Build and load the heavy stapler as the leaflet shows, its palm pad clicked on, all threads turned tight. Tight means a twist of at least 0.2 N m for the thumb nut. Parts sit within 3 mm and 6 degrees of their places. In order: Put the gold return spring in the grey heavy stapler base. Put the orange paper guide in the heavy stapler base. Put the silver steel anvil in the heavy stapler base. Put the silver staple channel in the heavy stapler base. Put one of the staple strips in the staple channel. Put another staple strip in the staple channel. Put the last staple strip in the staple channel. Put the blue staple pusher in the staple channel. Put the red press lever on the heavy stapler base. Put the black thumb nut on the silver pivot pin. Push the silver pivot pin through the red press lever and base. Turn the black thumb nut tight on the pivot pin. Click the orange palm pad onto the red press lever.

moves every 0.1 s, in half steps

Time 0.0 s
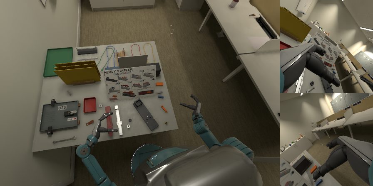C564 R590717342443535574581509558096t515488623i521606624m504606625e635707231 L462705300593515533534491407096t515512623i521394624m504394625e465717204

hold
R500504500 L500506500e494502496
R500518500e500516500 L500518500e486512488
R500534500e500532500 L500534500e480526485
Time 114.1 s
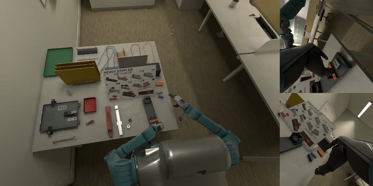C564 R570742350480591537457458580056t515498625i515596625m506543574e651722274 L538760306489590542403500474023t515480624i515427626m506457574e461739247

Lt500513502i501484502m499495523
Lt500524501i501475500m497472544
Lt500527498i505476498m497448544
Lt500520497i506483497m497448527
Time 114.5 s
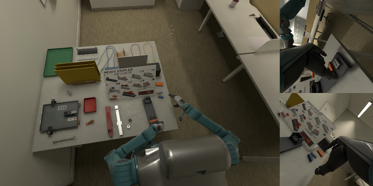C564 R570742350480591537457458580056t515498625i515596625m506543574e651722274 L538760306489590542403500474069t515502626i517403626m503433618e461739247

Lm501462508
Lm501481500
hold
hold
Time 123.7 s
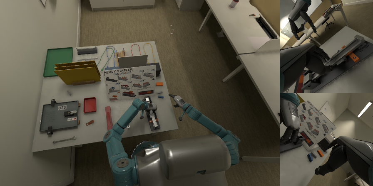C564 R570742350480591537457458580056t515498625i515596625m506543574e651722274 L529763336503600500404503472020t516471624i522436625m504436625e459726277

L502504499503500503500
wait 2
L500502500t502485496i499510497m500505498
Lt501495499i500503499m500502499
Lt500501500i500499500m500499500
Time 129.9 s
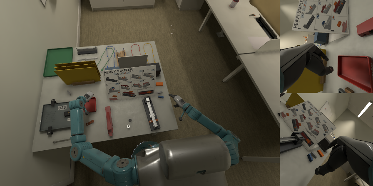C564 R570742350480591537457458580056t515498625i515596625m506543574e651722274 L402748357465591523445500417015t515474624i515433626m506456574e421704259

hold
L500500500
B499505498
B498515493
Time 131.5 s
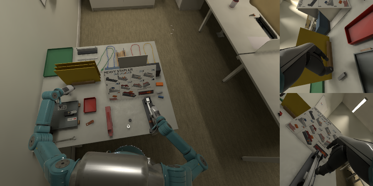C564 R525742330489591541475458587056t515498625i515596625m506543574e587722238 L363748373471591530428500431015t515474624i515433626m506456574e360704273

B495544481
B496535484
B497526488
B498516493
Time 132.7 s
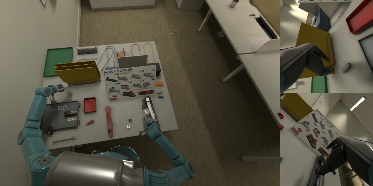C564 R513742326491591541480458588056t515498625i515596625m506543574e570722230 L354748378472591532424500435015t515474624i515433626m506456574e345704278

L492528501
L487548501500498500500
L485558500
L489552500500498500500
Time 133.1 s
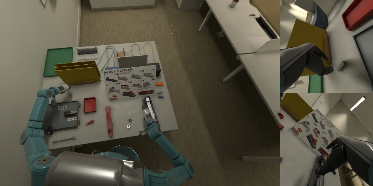C564 R513742326491591541480458588056t515498625i515596625m506543574e570722230 L351758378472591532425500434015t515474624i515433626m506456574e347707279

L492534501
L496518500
hold
hold
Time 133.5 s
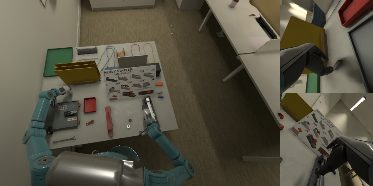C564 R513742326491591541480458588056t515498625i515596625m506543574e570722230 L350762378472591531425500434015t515474624i515433626m506456574e349709279

hold
L498512501
L497526503
L496538506
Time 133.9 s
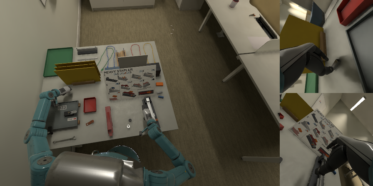C564 R513742326491591541480458588056t515498625i515596625m506543574e570722230 L350766379472591531425500434015t515474624i515433626m506456574e350709280

L495542509503498501500t500498500i500504500
L492534508t500495500i500506500
L493522505500500500500i500506500
L497510503t500496500i500506500
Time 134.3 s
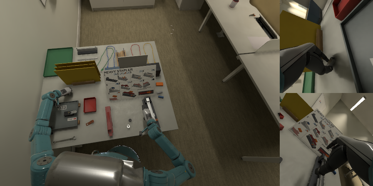C564 R513742326491591541480458588056t515498625i515596625m506543574e570722230 L349772380472590532425500434008t515470624i515438626m506456574e354711283

Lt500497500i501506500
Lt500497501i501506500
Lt500497500i501507499
Lt500499500i500503499
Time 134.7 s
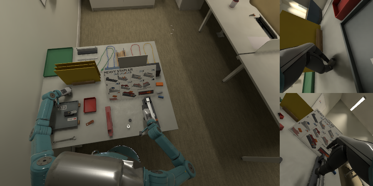C564 R513742326491591541480458588056t515498625i515596625m506543574e570722230 L349772380472590532425500433003t515468625i516443626m506456574e355711283

Lt501494498i501506498m500500498
Lt501489496i502510496m500500497
Lt501488496i502511496m500500497
R500498500 L500498500t501488497i502512496m500500497
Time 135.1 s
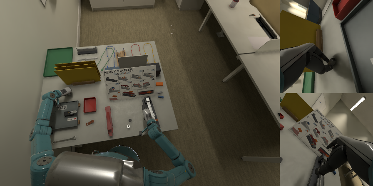C564 R513742326491591541480458588056t515498625i515596625m506543574e570722230 L349773380472590532425500433002t515467624i516444625m506456572e355711283

R505484502 L500490500t501488497m500500497
R513464505 L504478498500498500500m500500497
R525438507 L515462494502494499500m500500497
R532414508 L529448487505490496500
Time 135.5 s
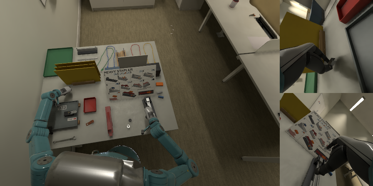C564 R517732327491591541480458588056t515498625i515596625m506543574e573719233 L351766379471590532427501431002t515467624i516444626m506456568e352711281

R537400510 L547440478508484494500m500500497
R538394512 L563436470510478493500
R539392514 L573436466512474493500m500500497
R539394514 L576434465513472490500
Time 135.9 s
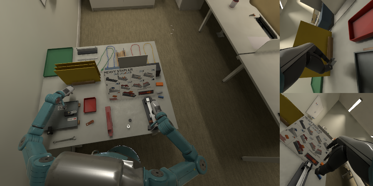C564 R525709330491591541480458588056t515498625i515596625m506543574e581706240 L364753373470589534440510421002t515467624i516444626m506456565e345711270

R538398512 L576434465513472490500
R535406511 L577434467513472490500t502488497m500499498
R527428508 L575434468514472492500
R518452505 L573434466514474492500
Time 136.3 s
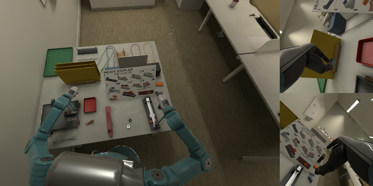C564 R532691331491591541480458588056t515498625i515596625m506543574e585696245 L380738365468587537458522412002t515467625i516444626m506455563e349718266

R508476503 L569438468512474493500
L563444470510476493500
L550460479508482494500
R500502500 L531474487506490498500
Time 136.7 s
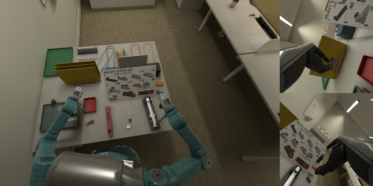C564 R532690332491591541480458588056t515498625i515596625m506543574e585695246 L391729360467586538473530409002t515467625i516444626m506455563e358725269

L515488494502496499500
hold
hold
L500500500
B500499500
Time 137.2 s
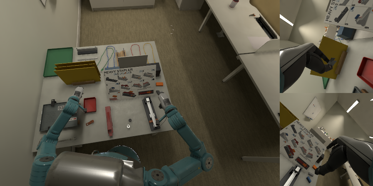C564 R532690332491591541480458588056t515498625i515596625m506543574e585695246 L393727359466586538475531408002t515467625i516444626m506455563e360725270

B501496501
B501490502
B502482503
B503474504
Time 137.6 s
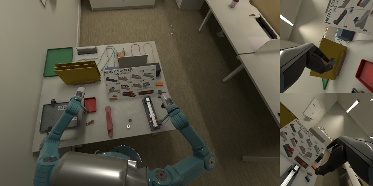C564 R537690332491591541479458588056t515498625i515596625m506543574e589695247 L398727359466586538475531408002t515467625i516444626m506455563e364725270

B504467506
B505461507
B505455508
B506449508
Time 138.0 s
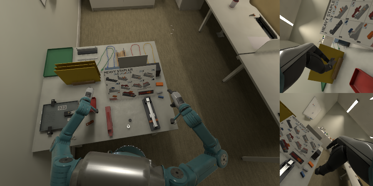C564 R551690334490591541478458588056t515498625i515596625m506543574e606695249 L411727358466586537477531408002t515467625i516444626m506455563e380725268

B507445509
B507441510
B507437511
B508434512
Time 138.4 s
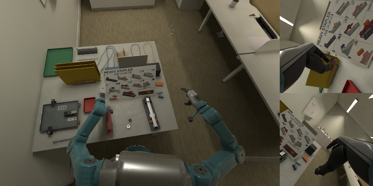C564 R577690337489591541475458587056t515498625i515596625m506543574e631695254 L437727356464586536480531407002t515467625i516444626m506455563e406725265

B509433512
Lt503488496 B509432512
B508432512
B508432512
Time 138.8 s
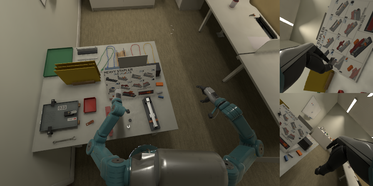C564 R604690342487591540471458586056t515498625i515596625m506543574e661695261 L463727356463586535484531406002t517467624i516444626m506455563e435725264

B508433511
B508435511
B508438511
B507442510
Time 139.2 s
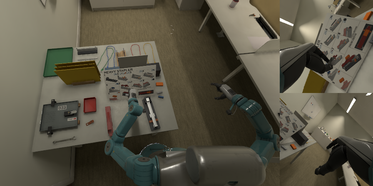C564 R629690347486591540468458585056t515498625i515596625m506543574e689695268 L487727356462586533487531406002t517467624i516444626m506455563e463725263

B506447509
B506452508
B505457508
B504463507
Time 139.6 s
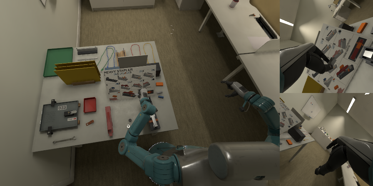C564 R646690352484591539466458584056t515498625i515596625m506543574e710695274 L505727357461586532489531405002t517467624i516444626m506455563e484725263

Lt500489496 B504470505
B503477504
B502484503
B501491501
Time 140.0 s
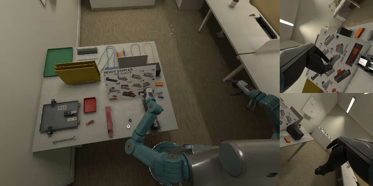C564 R654690354484591539465458584056t515498625i515596625m506543574e720695278 L513727357460586532491531405002t516467624i516444626m506455563e495725264

hold
hold
hold
hold
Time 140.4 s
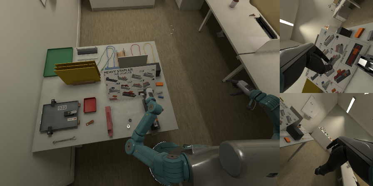C564 R654690354484591539465458584056t515498625i515596625m506543574e721695278 L513727357460586532491531405002t516467624i516444626m506455563e495725264

hold
B500499501
B500498505
B500495511
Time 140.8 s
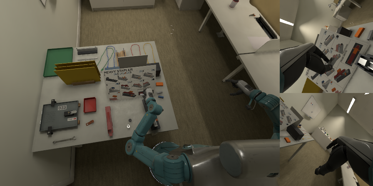C564 R653690354484591539464458583056t515498625i515596625m506543574e721695279 L512727356460586532492531405002t516467624i516444626m506455563e495725263

B501492518
B501489524
B501486530
B501484536
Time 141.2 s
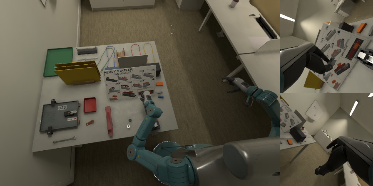C564 R649690359481591537458458580056t515498625i515596625m506543574e722695288 L507727350458586528499531405002t516467624i516444626m506455563e498725256

B501482541
B502479546
B503476552
B503475557
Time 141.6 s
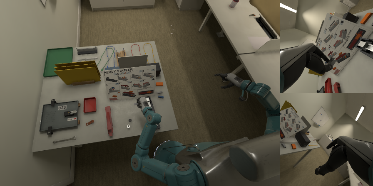C564 R638690367475591534446458573056t515498625i515596625m506543574e721695307 L500727336454586522514531406002t516467624i516444626m506455563e504725243

B503473561
B503471565
B503469568
B503468571
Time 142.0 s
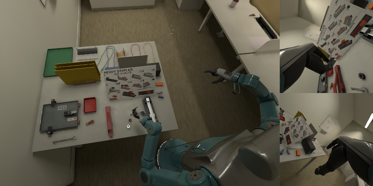C564 R625690374470591529434458562056t515498625i515596625m506543574e716695332 L494727319451586513530531410002t516467624i516444626m506455563e516725226

B504467575
B504466577
B504465579
B505464581
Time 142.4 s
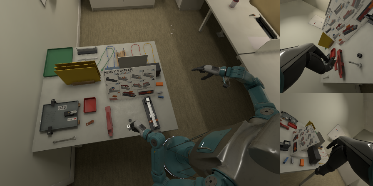C564 R602690379463591520420458542056t515498625i515596625m506543574e704695361 L491727291449586499553531421002t516467624i516444626m506455563e535725210

B505463582
B504463582
B504463582
B505463581
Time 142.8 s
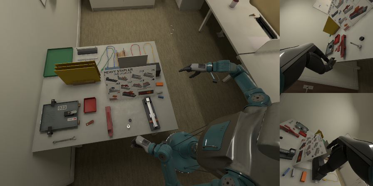C564 R580690379459591510412458520056t515498625i515596625m506543574e683695387 L496727265451586486572531438002t516467624i516444626m506455563e559725198

B505464581
B504465580
B504466578
B504466575
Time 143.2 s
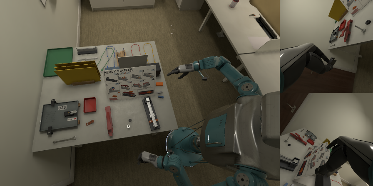C564 R560690373458591499409458498056t515498625i515596625m506543574e657695406 L506727242456586475585531457002t516467624i516444626m506455563e584725193

B504467572
B503469569
B503471566
B503472562
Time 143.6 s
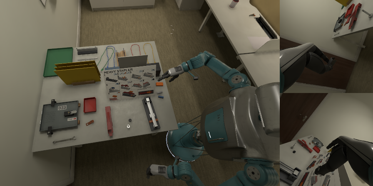C564 R544690365459591490412458478056t515498625i515596625m506543574e632695418 L519727225462586466592531476002t516467624i516444626m506455563e606725193

B503474558
B502476553
B502479548
B502481543
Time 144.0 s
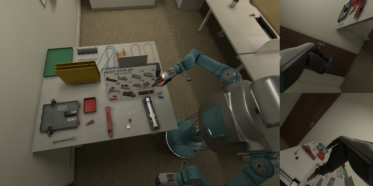C564 R533690356461591484417458464056t515498625i515596625m506543574e610695423 L531727214468586460595531491002t516467624i516444626m506455563e623725197

B501483538
B501486532
B501488525
B501491519
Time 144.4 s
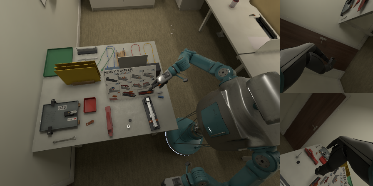C564 R528690350463591480420458457056t515498625i515596625m506543574e597695424 L539727209472586457595531500002t516467624i516444626m506455563e633725201

B500494514
B500497508
B500498502
B500495500
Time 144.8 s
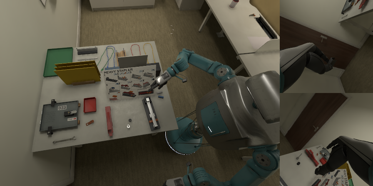C564 R527690349463591480421458455056t515498625i515596625m506543574e593695424 L540727208473586457595531502002t516467624i516444626m506455563e635725202

B499489502
B498482504
B498475505
B498469506
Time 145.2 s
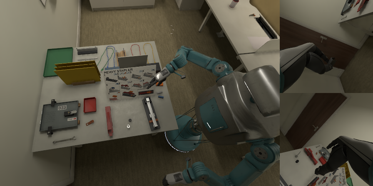C564 R525690356463591479422458454056t515498625i515596625m506543574e592695431 L541727216474586457595531503002t516467624i516444626m506455563e636725209

B497464507
B496459508
B496454508
B496449509
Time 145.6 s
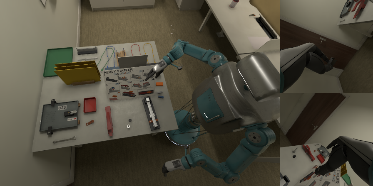C564 R523689372464591478423458452056t515498625i515596625m506543574e587695448 L541727232475586456595531506002t516467624i516444626m506455563e636725227

B496445511
B496441512
B495438512
B495435512
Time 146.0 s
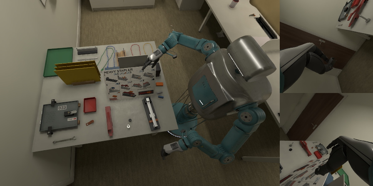C564 R517690395465591477425458450056t515498625i515596625m506543574e580695471 L542727255476586455595531509002t516467624i516444626m506455563e637725252

B495433513
B495431513
B495430513
B495430513
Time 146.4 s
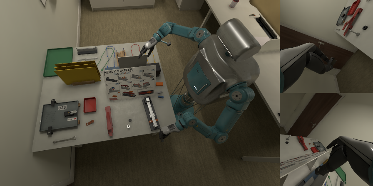C564 R511690420466591475427458447056t515498625i515596625m506543574e570695499 L540727282478586454594531513002t516467624i516444626m506455563e636725283

B494430514
B494430514
B495431513
B495433512
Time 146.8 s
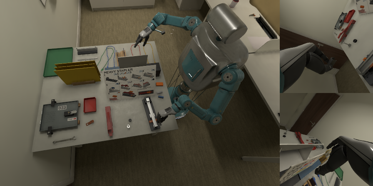C564 R503690445467591474429458444056t515498625i515596625m506543574e559695527 L539727308480586453594531517002t516467624i516444626m506455563e634725313

B495435512
B496438512
B496442511
B496445511
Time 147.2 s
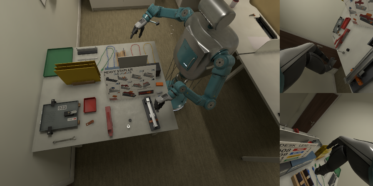C564 R495690467468591473431458441056t515498625i515596625m506543574e548695551 L536727331482586452593531520002t516467624i516444626m506455563e630725340

B496449510
B496454509
B496459508
B497465507
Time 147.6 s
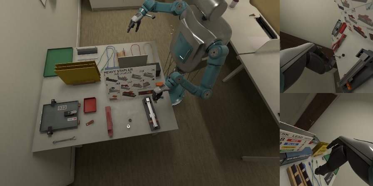C564 R489690483469591472433458439056t515498625i515596625m506543574e539695569 L533727348483586452592531523002t516467624i516444626m506455563e628725361

B498470505
B498476504
B498482504
B499488503
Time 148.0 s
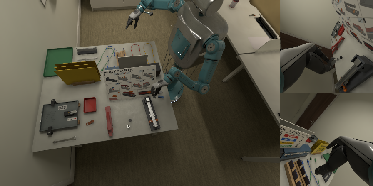C564 R486690490469591471434458438056t515498625i515596625m506543574e534695578 L532727357484586452592531524002t516467624i516444626m506455563e626725372

hold
hold
hold
hold
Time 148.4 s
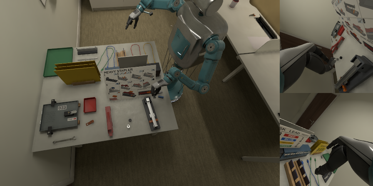C564 R486690490469591472434458438056t515498625i515596625m506543574e533695579 L532727356484586452592531524002t516467624i516444626m506455563e626725373

hold
hold
hold
L502508488
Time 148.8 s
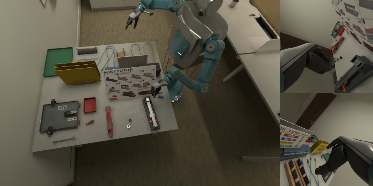C564 R486690490469591471434458438056t515498625i515596625m506543574e533695579 L532727357484586452592531524002t516467624i516444626m506455563e626725373

L500518476
L501534458
L501548443
L502556429
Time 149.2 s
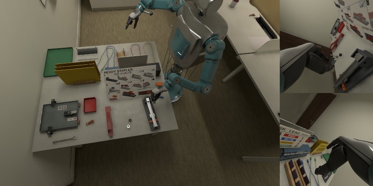C564 R486690491469591471434458438056t515498625i515596625m506543574e533695579 L532734348484586452592531524002t516467624i516444626m506455563e630725372

L502560423
L502562423
L501562428
L501556443
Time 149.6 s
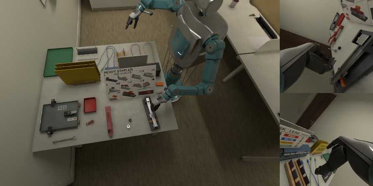C564 R486690491469591471434458438056t515498625i515596625m506543574e533695579 L532749330484586452592531524002t516467624i516444626m506455563e633723370

L502546460
L501532478
L501520491
hold
